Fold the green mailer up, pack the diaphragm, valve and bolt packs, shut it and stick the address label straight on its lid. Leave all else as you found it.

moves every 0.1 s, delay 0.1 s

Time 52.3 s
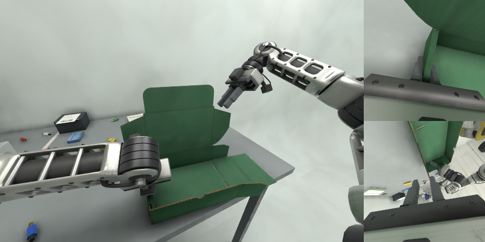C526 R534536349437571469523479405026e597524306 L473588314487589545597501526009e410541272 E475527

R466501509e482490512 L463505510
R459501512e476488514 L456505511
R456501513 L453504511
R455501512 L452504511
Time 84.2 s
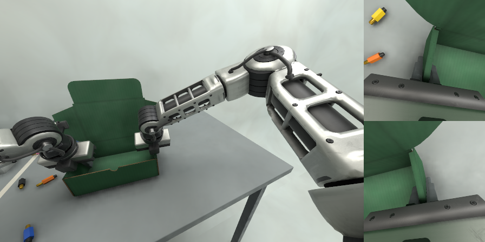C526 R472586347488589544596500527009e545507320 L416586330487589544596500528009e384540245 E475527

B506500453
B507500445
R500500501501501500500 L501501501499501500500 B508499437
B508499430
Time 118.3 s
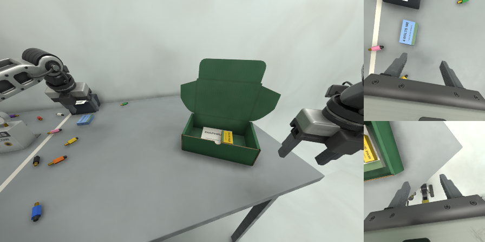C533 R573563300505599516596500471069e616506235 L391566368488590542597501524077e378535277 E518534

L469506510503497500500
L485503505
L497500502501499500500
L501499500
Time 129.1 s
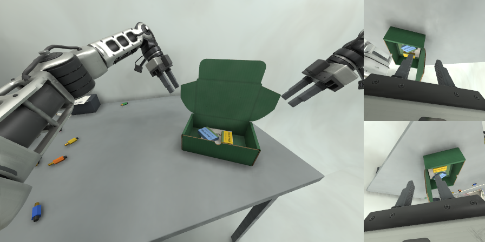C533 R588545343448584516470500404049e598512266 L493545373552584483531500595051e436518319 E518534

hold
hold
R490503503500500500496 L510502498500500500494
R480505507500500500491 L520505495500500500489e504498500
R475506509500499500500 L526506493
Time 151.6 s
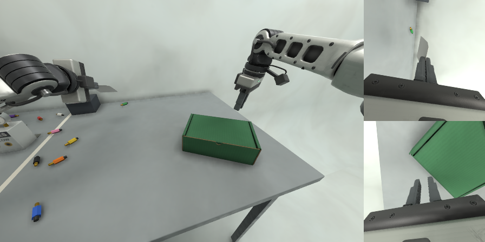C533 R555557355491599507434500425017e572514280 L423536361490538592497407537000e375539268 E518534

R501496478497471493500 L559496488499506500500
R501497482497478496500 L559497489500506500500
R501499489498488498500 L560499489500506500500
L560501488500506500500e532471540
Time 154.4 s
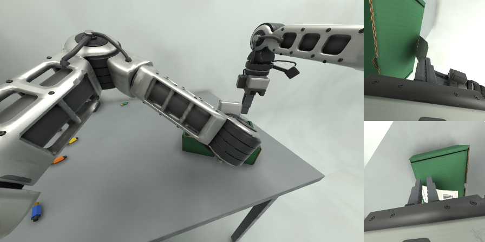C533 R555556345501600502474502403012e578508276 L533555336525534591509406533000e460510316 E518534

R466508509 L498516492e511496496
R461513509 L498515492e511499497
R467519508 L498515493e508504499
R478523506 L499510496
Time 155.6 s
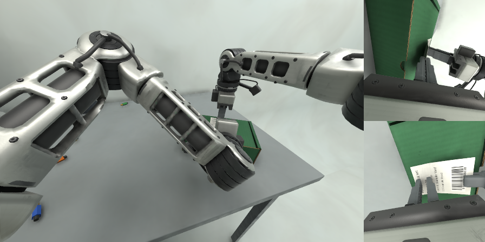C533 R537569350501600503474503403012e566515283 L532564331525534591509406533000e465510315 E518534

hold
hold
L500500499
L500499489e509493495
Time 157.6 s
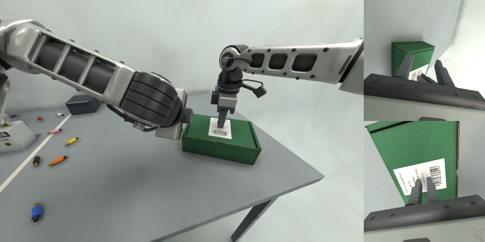C533 R534566338501600502474502403012e575509278 L499555330520564574517423562050e421500307 E518534

R497509487e506496496
R498513495
R499513498
R500509499
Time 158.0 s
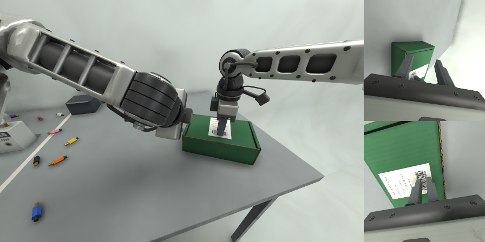C533 R532570331501600502474502403012e579507276 L500554330520564574517423562050e421500307 E518534

L500500500499500500500
hold
hold
hold
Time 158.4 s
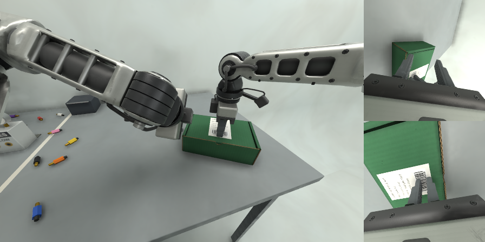C533 R532570331501600503474503403012e579507276 L500554330520564574517423562050e421500307 E518534

hold
hold
L500501502
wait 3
R501493500
R502479499499500500505
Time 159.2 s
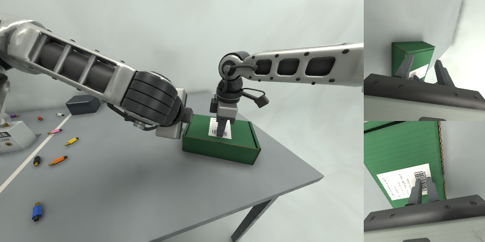C533 R532570331501600502474503403012e579507276 L499555330520564574517423562050e421500307 E518534

R506463498
R513457494500500500515
R525457490
R534461486500500500517 L500500500
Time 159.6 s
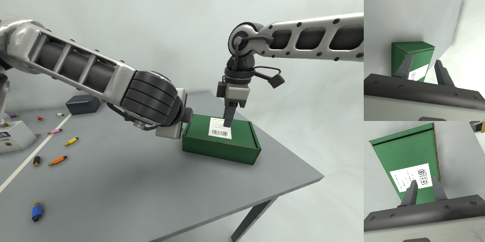C533 R538552329501600502474502403033e582501270 L499555330520564574517423562050e421500307 E518534

R541464483
R540468483e524488475
R526481489e513492484
R509494495
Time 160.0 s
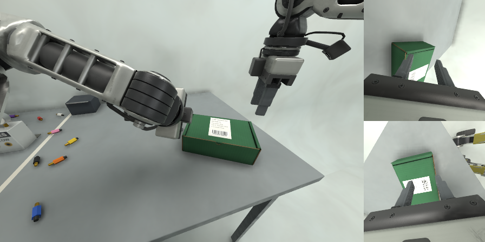C533 R553540323500600503474503403050e590497262 L499554330520564574517423562050e421500307 E518534

R500500500
hold
hold
hold
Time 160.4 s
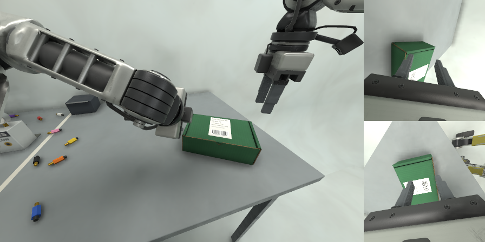C533 R553539322501600502474502403050e591496261 L499554330520564574517423562050e421500307 E518534

hold
hold
hold
hold
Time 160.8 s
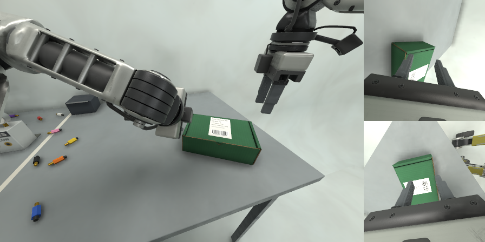C533 R553539322501600502474502403050e591496261 L499554330520564574517423562050e421500307 E518534

hold
hold
hold
hold
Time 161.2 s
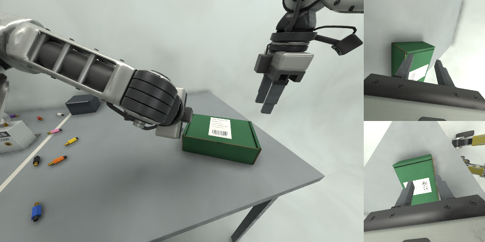C533 R553539322501600502474502403050e591496261 L499554330520564574517423562050e421500307 E518534

done
